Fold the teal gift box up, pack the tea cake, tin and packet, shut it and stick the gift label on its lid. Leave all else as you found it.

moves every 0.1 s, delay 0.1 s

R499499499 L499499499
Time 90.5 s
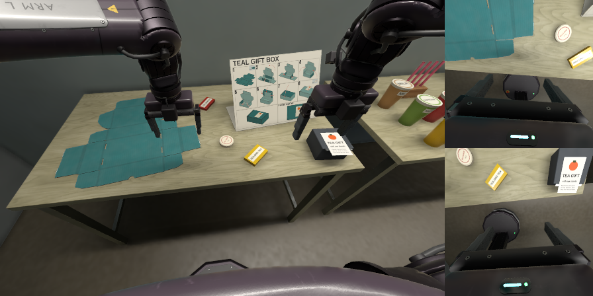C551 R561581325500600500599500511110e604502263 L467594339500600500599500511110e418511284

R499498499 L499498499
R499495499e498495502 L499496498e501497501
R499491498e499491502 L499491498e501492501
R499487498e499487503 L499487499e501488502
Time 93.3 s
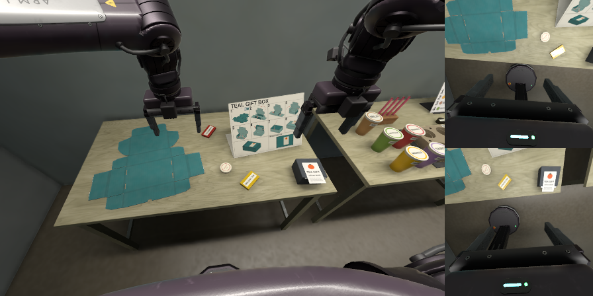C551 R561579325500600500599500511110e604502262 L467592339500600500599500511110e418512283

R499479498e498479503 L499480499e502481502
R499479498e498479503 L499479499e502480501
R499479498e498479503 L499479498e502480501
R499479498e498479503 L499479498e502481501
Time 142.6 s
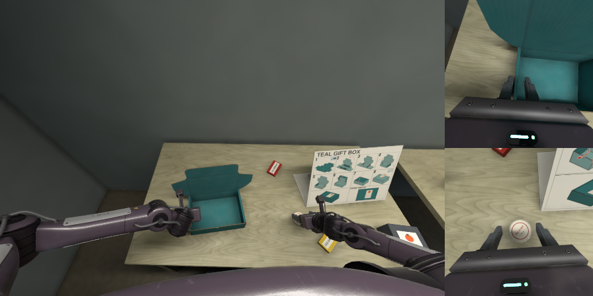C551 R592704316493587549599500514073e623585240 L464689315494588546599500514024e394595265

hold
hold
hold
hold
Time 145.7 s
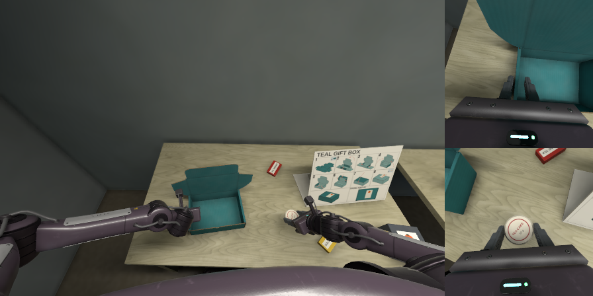C551 R574696311476587544588500547062e625579242 L464689315494588546599500514024e394595266

R454490488500481500500
R456490488500481500500
R458490489500481500500
R461491489500481500500
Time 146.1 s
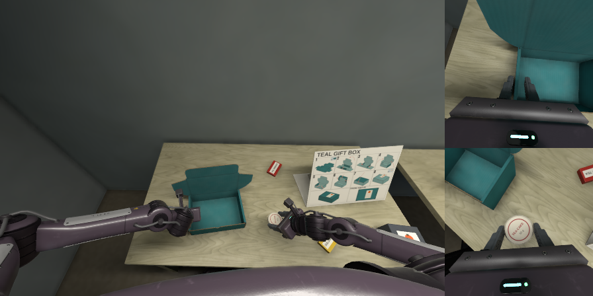C551 R554692306465587535571500570062e624584243 L464689315494588546599500514024e394595266

R463492490500480500500
R465493490500480501500e492513511
R469493490500481501500
R473493491500481500500
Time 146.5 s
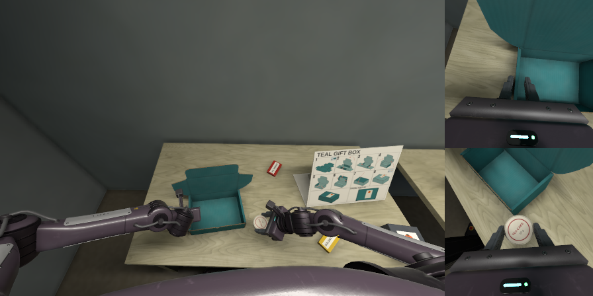C551 R537688302456587523547500588062e621590247 L464689315494588546599500514024e394595266

R476494492500482500500
R486496495500489500500
hold
hold
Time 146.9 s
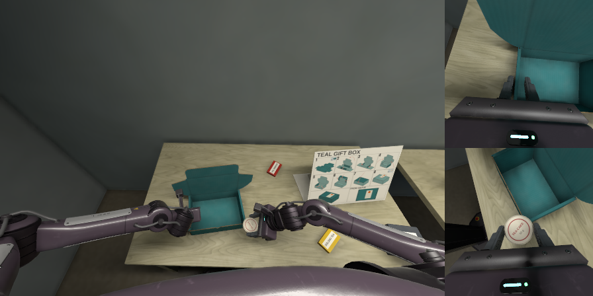C551 R528686299451587512524500597062e617594250 L464689315494588546599500514024e395595265

hold
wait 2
R500500499
hold
hold
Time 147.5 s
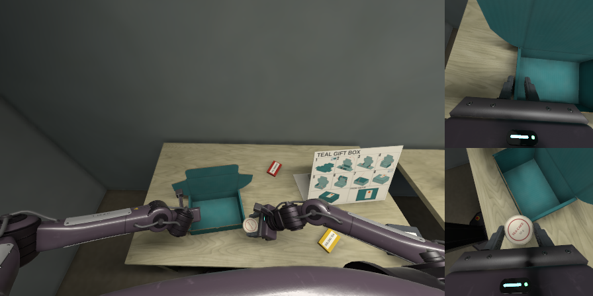C551 R528686299451587512524500597062e617594251 L464689315494588546599500514024e394595266

hold
B501500504
B504500516
B507499532
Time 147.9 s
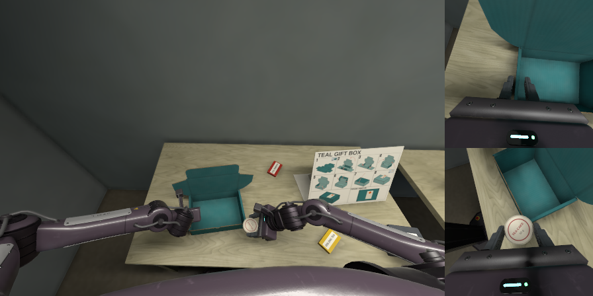C551 R528687299451587512524500597062e617594250 L464689315494588546599500514024e394595266

B511499547
B513499558
B515499565
B515498566
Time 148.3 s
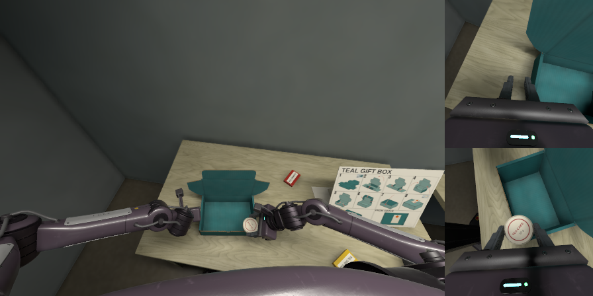C551 R528687300451587512524501597062e618594247 L464689315494589546599500514024e395595268

B514498563
B512499555
B510499544
R500499498 B507499529
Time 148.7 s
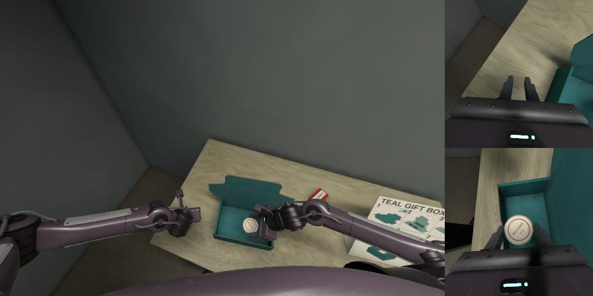C551 R528687299451587512524501597062e618594247 L464689315494589546599500514024e395595266

B503500513
hold
hold
hold
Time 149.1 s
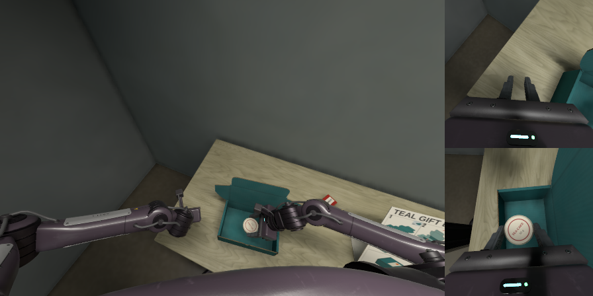C551 R528687299451587512524500597062e617594250 L464689315494588546599500514024e394595265

hold
hold
R499515500
R500531500
